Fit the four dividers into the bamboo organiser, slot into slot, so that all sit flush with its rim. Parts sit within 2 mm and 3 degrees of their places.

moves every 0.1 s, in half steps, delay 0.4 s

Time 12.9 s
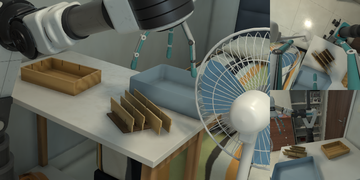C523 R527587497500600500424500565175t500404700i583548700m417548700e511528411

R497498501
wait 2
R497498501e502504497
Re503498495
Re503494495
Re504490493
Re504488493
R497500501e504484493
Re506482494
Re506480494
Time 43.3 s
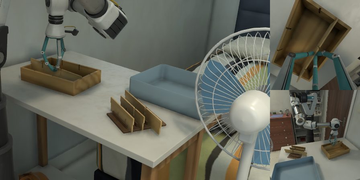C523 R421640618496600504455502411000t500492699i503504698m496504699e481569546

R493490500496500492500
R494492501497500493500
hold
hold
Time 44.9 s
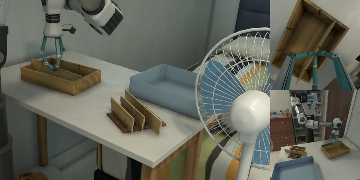C523 R420640618502600500455501411000t500492699i503504698m496504699e477567549

R498466499
R498456499
R498452499
R498452499
R498460499
R498470499498500499500
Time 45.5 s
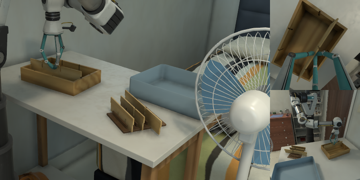C523 R420635618502600501455501411000t500492699i503504698m496504699e478565550

hold
hold
hold
hold
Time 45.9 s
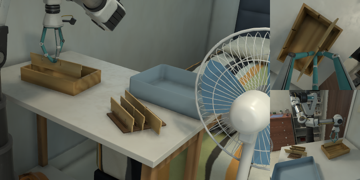C523 R420629618502600501455501411000t500492699i503504698m496504699e479563551

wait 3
R498502499502500501500
R498506499
R499514497503500502500
R499522497
R497528498
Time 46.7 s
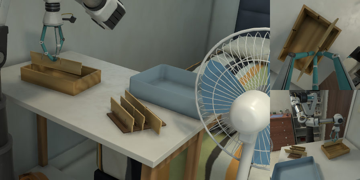C523 R420628618502600500455501411000t500492699i503504698m496504699e479562552

R497528498502500501500
R497528498
R498528499
R498526499
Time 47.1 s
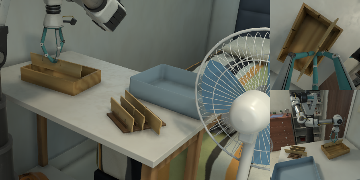C523 R421632618501600501455502411000t500492699i503504698m496504699e479564550

R498524499
R496518499
R498512499
R498506499
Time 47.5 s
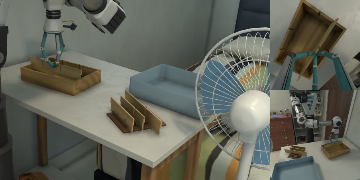C523 R421637618501600502455502411000t500492699i503504698m496504699e479566549

hold
hold
hold
hold
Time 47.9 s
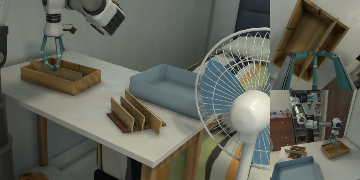C523 R420639618501600502455502411000t500492699i503504698m496504699e478567549

R498502499
R498506499
R498514499
R497518498
R496520499
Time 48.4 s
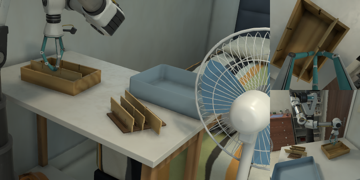C523 R421639618501600502455502411000t500492699i503504698m496504699e478567548

R496520499
R498516499
R498510499
R498504499
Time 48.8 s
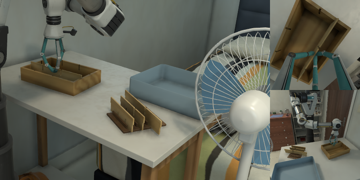C523 R421642618501600502455502411000t500492699i503504698m496504699e478568548

hold
hold
hold
R497500498t500514495i484489492m517489492
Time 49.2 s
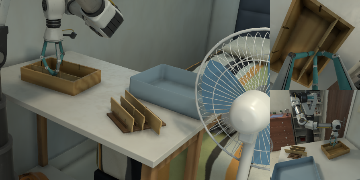C523 R421645618501600502455502411000t500492699i503504698m496504699e477568548

R497498498t500505499i494496498m506496498
Rt500499500i501500500m499500500
R497498498t500499500i501501500m499501500
Rt500499499i501501499m499501499
Rt500498500i502501500m498501500
Rt500496500i505502500m495502500
Rt500495500i506502500m495502500
Rt500498500i505501500m496501500
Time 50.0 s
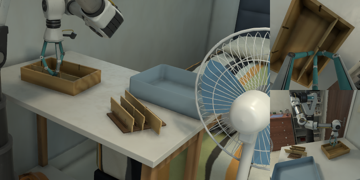C523 R420645618501600502455502411005t500489699i505506699m494505699e477568548

R498488499t500497500i506502500m495502500e500502500
R498466499t500497501i505502501m495502501e503496502
R507438490500502500500t500497500
R528410473500508500500m498501500
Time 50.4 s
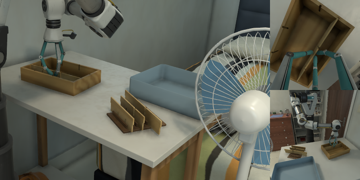C523 R420645618501600502455502411016t500484699i511507699m489507699e477568548

R554408447500514500500
R583432423498518499500i501500500
R603464403498522499500
R614486393497524501500
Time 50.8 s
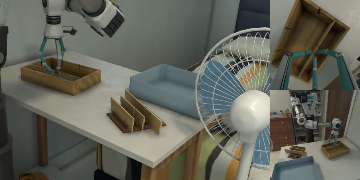C523 R422637616501600502454502411024t500481699i516509700m484509700e480567547

R616494390497524501500
R616498390497526501500
R616498390498528499500
R616498390498528499500e589490370
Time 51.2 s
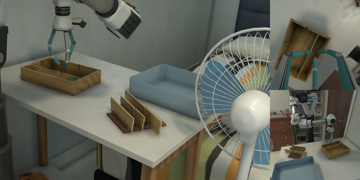C523 R437629603501600502444502417025t500481699i516509700m484510699e497567536

R618498388497528501500e584482364
R618498388497528501500
R619498390497528501500
R618498391498528499500
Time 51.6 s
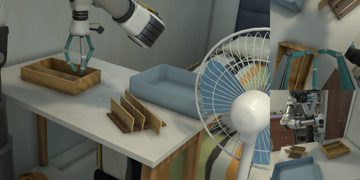C523 R457629585501600502432502427025t500481699i517509700m484510699e513567516

R618502391498526499500
R615510392498524499500
R613516395498522499500
R604524401497520501500
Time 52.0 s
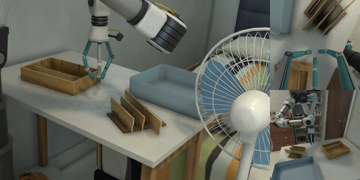C523 R476629567500600501421501438025t500481699i517509700m484510699e526561493

R590524416498516499500
R567520436500512500500
R542514458
R522508478
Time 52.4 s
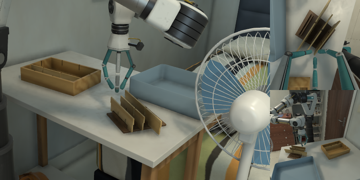C523 R495632550500600500414501449025t500481699i517509700m484510699e533549471

R508502491
hold
hold
hold
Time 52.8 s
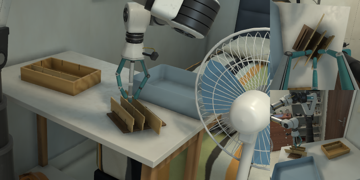C523 R504635542500600500411500454025t500481699i517509700m484510699e534541461

R497504498
R498512499
R498524499
R498530499
R496534499
R496532499
